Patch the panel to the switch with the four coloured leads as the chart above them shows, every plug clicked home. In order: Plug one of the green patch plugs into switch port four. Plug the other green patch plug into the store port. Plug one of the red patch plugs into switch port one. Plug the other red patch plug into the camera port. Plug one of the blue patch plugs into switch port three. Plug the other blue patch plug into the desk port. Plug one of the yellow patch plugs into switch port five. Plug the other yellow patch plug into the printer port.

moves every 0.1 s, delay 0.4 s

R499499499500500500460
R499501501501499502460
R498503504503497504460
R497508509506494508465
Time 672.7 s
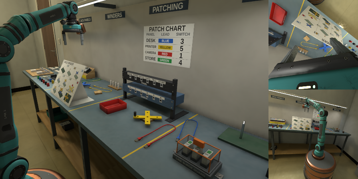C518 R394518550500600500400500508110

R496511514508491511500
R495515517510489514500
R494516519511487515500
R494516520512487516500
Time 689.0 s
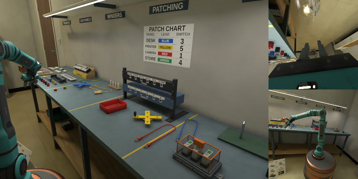C518 R281598579444579524462501408029

R573486517500482499500
R573494519500482499500
R573499520500482499500
R573504522500483499500
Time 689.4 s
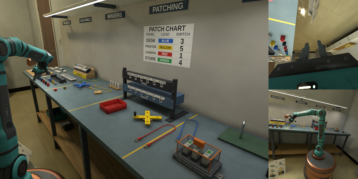C518 R302587581442581512481501402029

R573507523499484499500
R573509524500484499500
R573510524500484499500
R573510524500483499500
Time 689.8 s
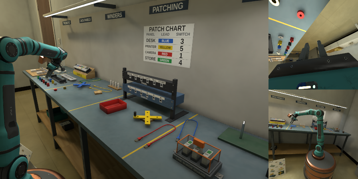C518 R324584587442581501500501400029

R573510523500483499500
R572510523500483499500
R572510524500484499500
R571510523500484499500
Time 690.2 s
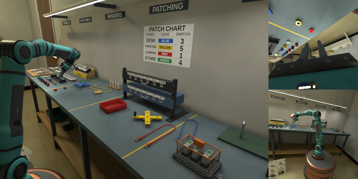C518 R348587595443582491518501402029

R570509523500484499500
R562508520500486499500
R550507516500489499500
R533504511500492499500
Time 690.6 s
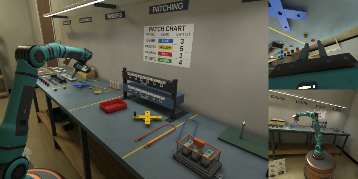C518 R371590602446582481535501406029

R517502506
R506500502
hold
hold
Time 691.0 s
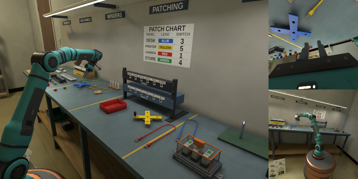C518 R390593608450582473548501412029

hold
hold
hold
hold
R498499499
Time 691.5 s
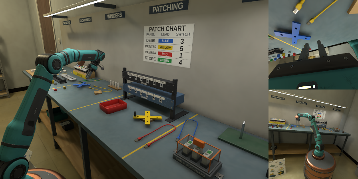C518 R393593610451583472551500414029

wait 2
R498498499 B503502500
B511507500
B522514500
R498500501 B534522500
B543528500
B550532500
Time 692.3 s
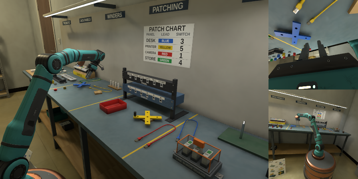C518 R392593611451583472551501414029

B554535500
B556535500
B554534501
B548531501
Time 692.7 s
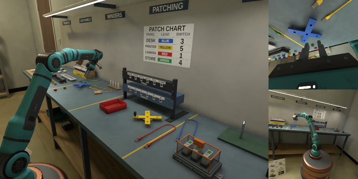C518 R383593628451583472551500414029

B540526500
B530519500
B519512500
hold
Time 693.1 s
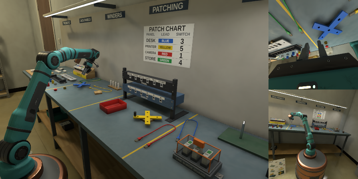C518 R370594651452583471551500414029

hold
hold
hold
hold
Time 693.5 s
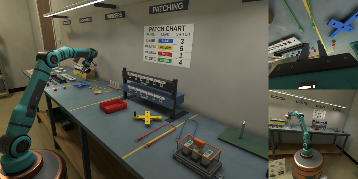C518 R365593660452583471551500414029

hold
hold
R498509497499500502492
R498520495497500504500
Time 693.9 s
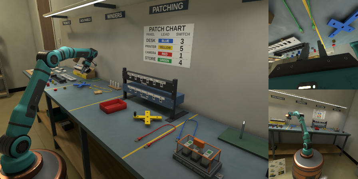C518 R366593660451583472551500414029

R497535493495501507500
R497544491494501509500
R497543492495501509500
R498536492496501507500
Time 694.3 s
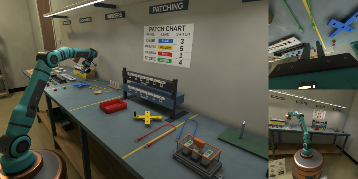C518 R365595659450582471551500414021

R499525495
R499517496498500502500
R499514498499500501500
R499511499
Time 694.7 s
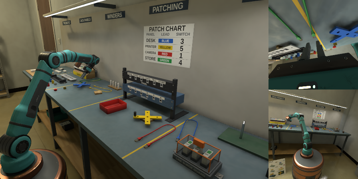C518 R365609657443575467550500413021

R499508499
hold
hold
R499499499500500500479
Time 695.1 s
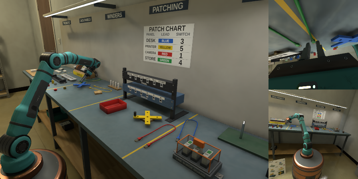C518 R365615657441573466550500413021

hold
hold
hold
hold
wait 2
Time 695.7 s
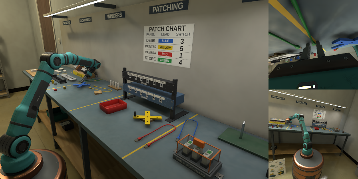C518 R365616657441573466550500413021

hold
R499487500
R499473500501501499500
R497454504501504498500
R494441508501509497500
R491436515501515496500
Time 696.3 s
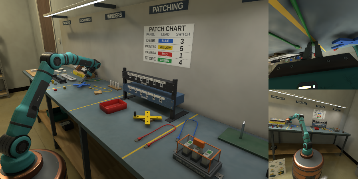C518 R365615657441573466550500413012

R488436520502520495500
R487438522502523494500
R487440523503524493500
R487439521502525494500
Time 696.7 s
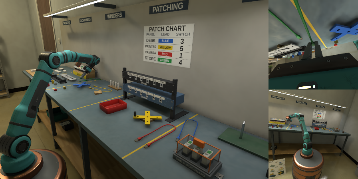C518 R364600659440575471543499410012

R486437518502525495500
R485433513502526497500
R485430509503526499500
R485428503502526500500
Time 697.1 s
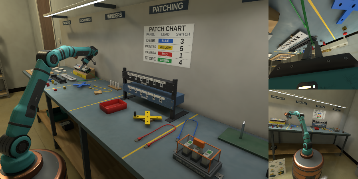C518 R360581666441580487519498402012

R484426498502525502500
R484426494502524503500
R484425492503524504500
R485425491503524505500
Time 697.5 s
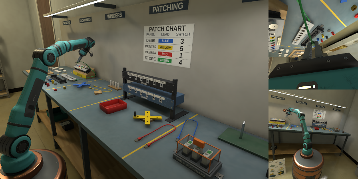C518 R356560670442581505491500400012

R484425490503524505500
R482428487502524505500
R477432483502525504500
R470441476502525503500
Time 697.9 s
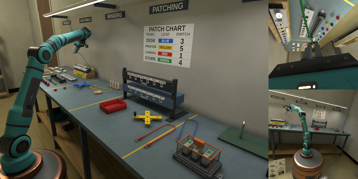C518 R351537668443579522465501406012

R463450469502525502500
R459462461501525501500
R460471454501526501500
R472480448501526500500
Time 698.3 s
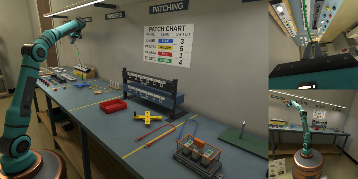C518 R345515664447576538441500419012

R487485444501526500500
R508489441501525500500
R525492440500525500500
R538495439500524499500
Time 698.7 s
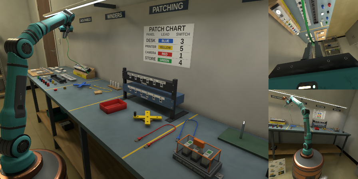C518 R333505651459575552421499439012

R544496438499524499500
R546497438499524499500
R547496438499524499500
R547496438500524499500
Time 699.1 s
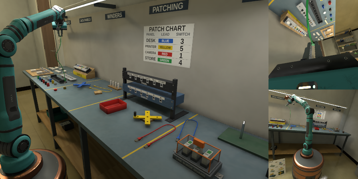C518 R338502633474574562407499463012

R548496438500524499500
R548497437500524499500
R547497437499524499500
R547497437499524499500
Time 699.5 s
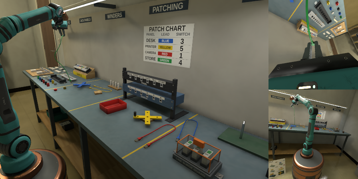C518 R353502614491574566401499488012

R547496437499525499500
R548496436499525499500
R548496436499525500500
R548496436499524500500
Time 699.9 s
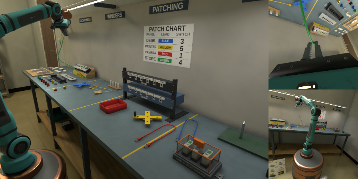C518 R368501594509574567401499514012

R548497435499524499500
R547496435499524499500
R547496435499524499500
R547496435499524499500
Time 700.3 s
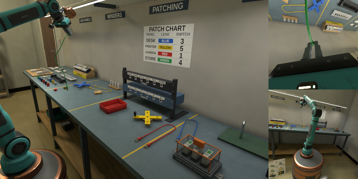C518 R382500575526574562408499539012

R548497435499525500500
R547497434499525499500
R546496433499525500500
R545496435499524499500
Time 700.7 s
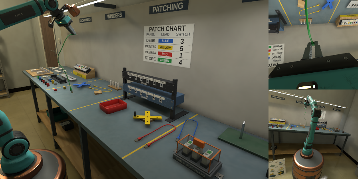C518 R397499555541574553421499561012

R543496438499522500500
R536497448499518500500
R528498460499514500500
R517498475499509499500
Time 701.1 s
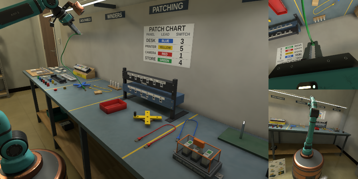C518 R412499534553574541440499580012

hold
hold
hold
hold
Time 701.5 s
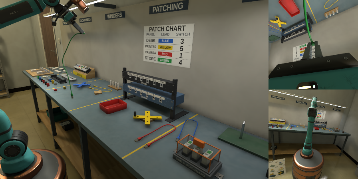C518 R421498521559575531454500589012

hold
hold
hold
R501499498
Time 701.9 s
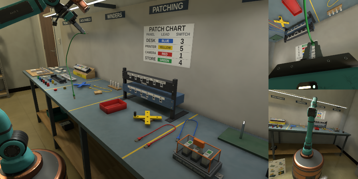C518 R422498520560574529456500590012

hold
hold
hold
hold
